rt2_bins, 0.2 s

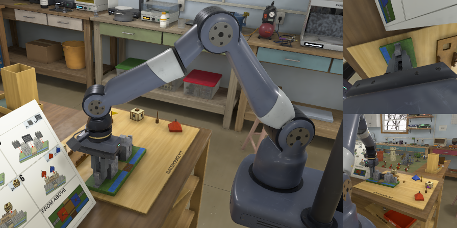R 528 251 54, 0 0 -100, 100 6 0, 13. Base. Camera 119 879 622, 29 -85 -45, -93 -35 7

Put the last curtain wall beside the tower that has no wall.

0 128 128 128 128 128 128 190 128 128 128
